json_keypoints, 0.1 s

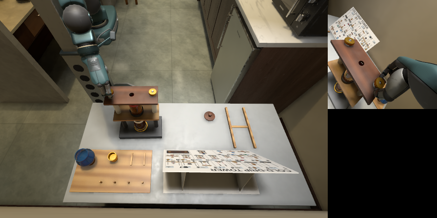R 228 -522 326, 0 -1 -100, 28 -96 1, 18, tips 13 23 124, 17 69 125, 6 44 70. Base. Camera 426 -889 787, 1 53 -85, 100 -2 -1
{"arm": {"points": [228.0, -520.8, 446.3, 222.7, -503.3, 326.2, 233.5, -539.9, 326.4], "thumb": [12.8, 23.4, 123.8], "index": [16.8, 68.7, 125.0], "middle": [6.3, 44.3, 69.8]}, "base": [0.0, 0.0, 0.000]}

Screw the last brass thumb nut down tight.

{"arm": {"points": [227.8, -520.9, 446.4, 223.7, -507.1, 326.3, 232.2, -536.4, 326.6], "thumb": [-2.0, 30.0, 123.9], "index": [31.2, 62.6, 125.1], "middle": [6.3, 44.3, 69.4]}}
